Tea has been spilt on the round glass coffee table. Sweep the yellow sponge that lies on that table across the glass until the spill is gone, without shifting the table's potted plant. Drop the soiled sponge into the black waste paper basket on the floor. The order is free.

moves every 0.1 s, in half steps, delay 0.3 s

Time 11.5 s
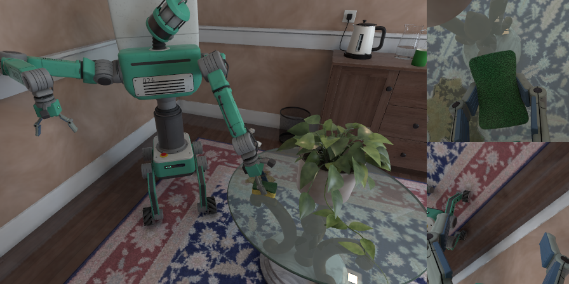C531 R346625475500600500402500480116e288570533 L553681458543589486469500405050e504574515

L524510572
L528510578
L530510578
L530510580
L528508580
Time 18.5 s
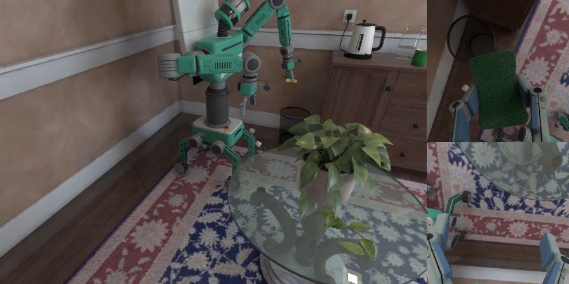C531 R540625527500600500453500412116e455573520 L643653733527596506521500402050e601523723

L538584550
L540592554500500496500
L542594558502500494500
L542592556502500494500
L540590554500500494500
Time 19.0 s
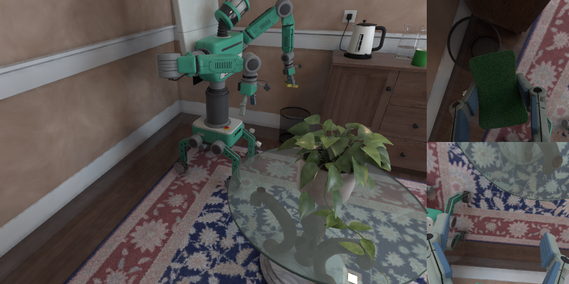C531 R540625527500600500453500412116e455573520 L650668742528596506521500402050e613535723

L540590554500500494500e542586526
L540590554e536588526
L540592550502500496500e530588530
L538594548502500494500
L534600544
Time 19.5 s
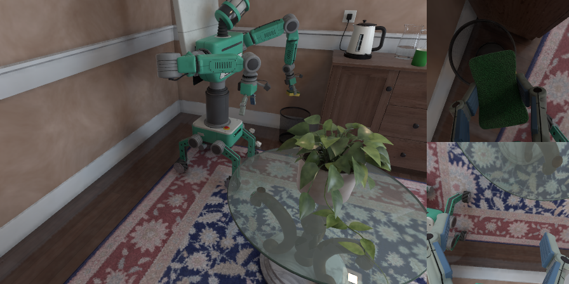C531 R540625527500600500453500412116e455573520 L661692756532594507521500402050e628560728

L530602540500500496500
L526604534500500496500
L524600528500500496500
R498502500 L518586520
L512564514
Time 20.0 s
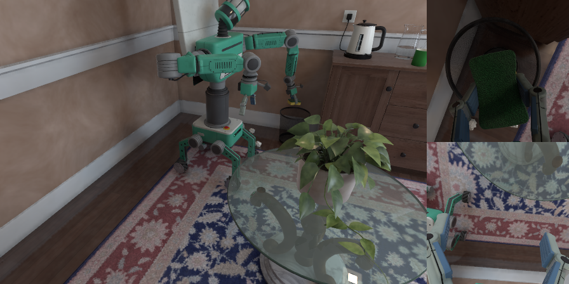C531 R540625527500600500453500412116e455573520 L670716768535593508521500402050e634586738

L506534506
L502512502500500498500
hold
hold
hold
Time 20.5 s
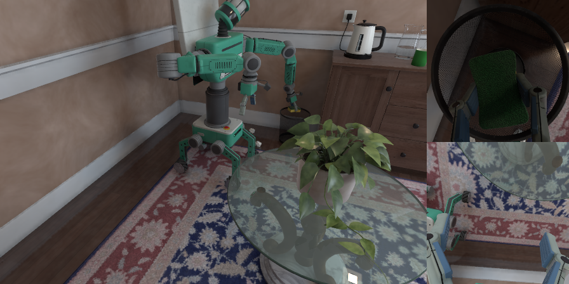C531 R540625527500600500453500412116e455573520 L673733772536593508521500402050e633605745

hold
L498500500
L496498498
hold
L500500500
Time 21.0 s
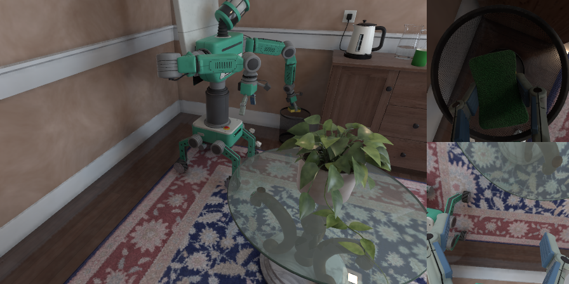C531 R540625527500600500453500412116e455573520 L673733772537593508521500402050e634605744

hold
hold
L500500500500500500540
hold
hold
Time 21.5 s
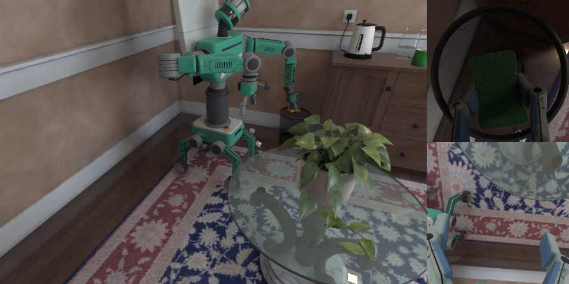C531 R540625527500600500453500412116e455573520 L673732772537593508521500402050e634605744

hold
hold
hold
hold
hold
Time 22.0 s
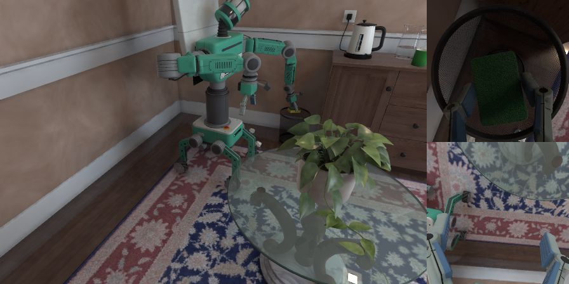C531 R540625527500600500453500412116e455573520 L673732772536593508521500402078e634605744

L494490500500500502500e502476502
L486470498498500508500e504452508
L476446496496500512500e502418528
L466428494496500518500e492392556
L464414492496500520500e480380580
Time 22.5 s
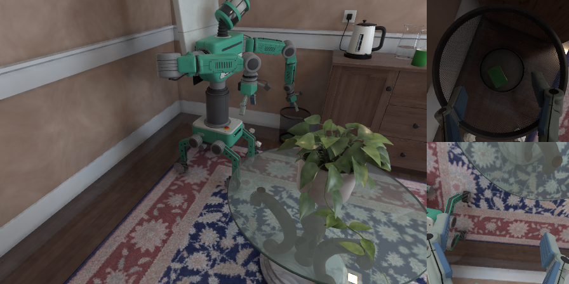C531 R540625527500600500453500412116e455573520 L672731772535593508521500402090e634604744

L460412492496500522500
L462420490496500520500
L468432490496502516500
L478454494496500512500
L488480498498500508500
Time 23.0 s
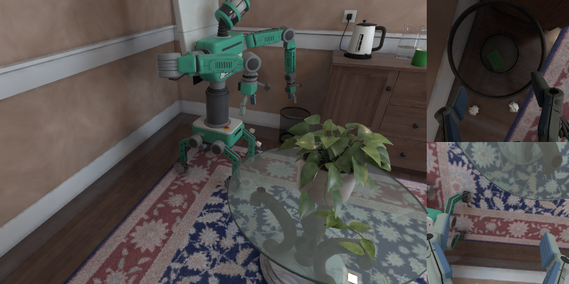C531 R540625527500600500453500412116e455573520 L664711770520598505521500402090e631581757

hold
hold
hold
hold
hold
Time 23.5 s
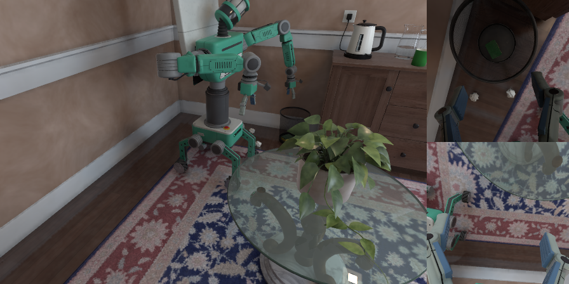C531 R540625527500600500453500412116e455573520 L660703769513599503521500402090e624571771

hold
hold
hold
hold
hold
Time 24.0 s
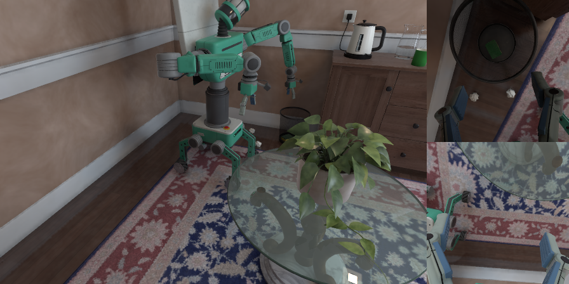C531 R540625527500600500453500412116e455573520 L660703769513599503521500402090e624571771

hold
hold
hold
hold
hold
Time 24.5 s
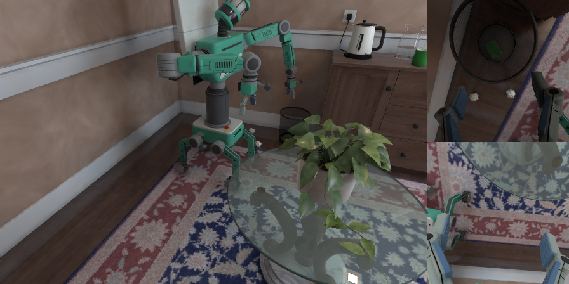C531 R540625527500600500453500412116e455573520 L660703769513599503521500402090e624571771

hold
hold
hold
hold
hold
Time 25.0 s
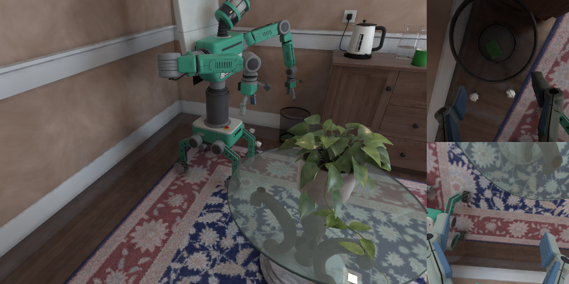C531 R540625527500600500453500412116e455573520 L660703769513599503521500402090e624571771

done
